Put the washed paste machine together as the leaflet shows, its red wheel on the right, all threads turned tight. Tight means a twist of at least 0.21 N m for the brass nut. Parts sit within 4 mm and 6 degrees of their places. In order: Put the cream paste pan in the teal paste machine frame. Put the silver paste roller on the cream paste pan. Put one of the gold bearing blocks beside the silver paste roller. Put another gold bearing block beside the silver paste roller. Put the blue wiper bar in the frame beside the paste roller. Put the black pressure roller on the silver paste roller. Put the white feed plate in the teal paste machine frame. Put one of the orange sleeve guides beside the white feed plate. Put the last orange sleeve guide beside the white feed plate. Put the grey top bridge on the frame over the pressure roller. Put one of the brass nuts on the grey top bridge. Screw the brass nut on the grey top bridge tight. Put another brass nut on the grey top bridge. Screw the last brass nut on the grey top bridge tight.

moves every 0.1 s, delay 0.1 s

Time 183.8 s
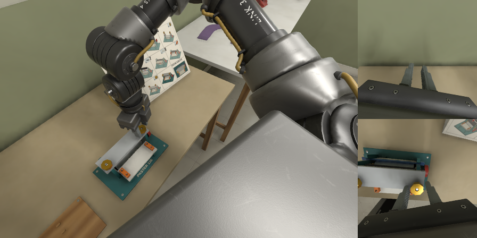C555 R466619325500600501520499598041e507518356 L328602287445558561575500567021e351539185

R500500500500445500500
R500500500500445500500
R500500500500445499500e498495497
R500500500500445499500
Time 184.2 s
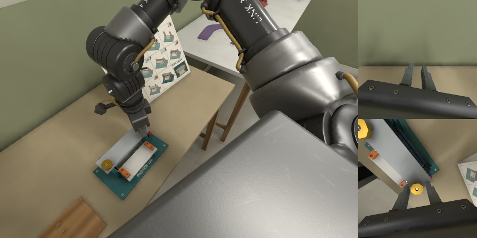C555 R466619325500600501453499588041e507516356 L328602287445558561575500567021e351539185

R500500500499445499500
R500500500499445499500e500495498
R500500501500444500500
R500499500500445500500
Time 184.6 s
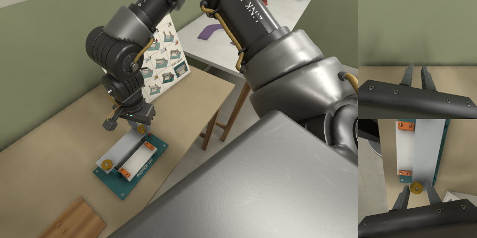C555 R466619325501600501402500520041e507515355 L328602287445558561575500567021e351539185

R501499500500450499500
R500500500500469499500
R500500500500488500500
hold
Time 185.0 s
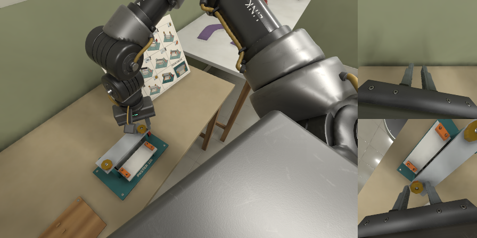C555 R466619325500600501407501464041e506513354 L328602287445558561575500567021e351539185

R501500500500500500460
hold
hold
hold
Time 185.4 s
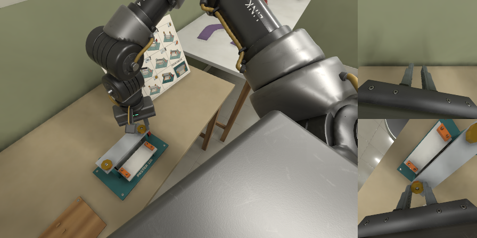C555 R466619325500600501407501463029e506513354 L328602287445558561575500567021e351539185

R500500500500506500500
R500500500500525500500e500499500
R500500500500543501500
R499500500500553501500
